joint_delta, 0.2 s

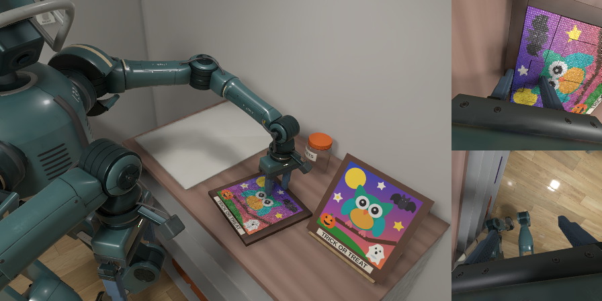R joints 116 58 -95 123 -69 97 -115, 354 -219 251, 0 0 -100, 0 -100 0, 110. L joints 83 36 -97 69 -91 77 -16, 564 246 28, 0 0 -100, -76 -65 1, 48. Torso joints 301. Base. Camera 566 -532 756, -15 78 -61, 98 20 1

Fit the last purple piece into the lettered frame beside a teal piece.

R500500500500500500500500 L508503502506502509502500 B500500500
